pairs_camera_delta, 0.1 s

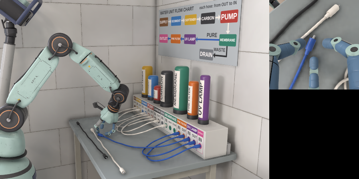R -167 211 1420, -40 76 51, 72 -8 69, 36, tips 0 -25 147, 22 13 147, -23 13 147. Base. Camera 523, 0 -98 -20

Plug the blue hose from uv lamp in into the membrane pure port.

position x=+2 y=+9 z=+5 rotation rx=+0.1 ry=+0.1 rz=-0.1 grip=-9 thumb thumb_x=+0 thumb_y=+5 thumb_z=+0 index index_x=-5 index_y=-3 index_z=+0 middle middle_x=+5 middle_y=-2 middle_z=+0 | base forward=+0 left=+0 turn_left=+0.0
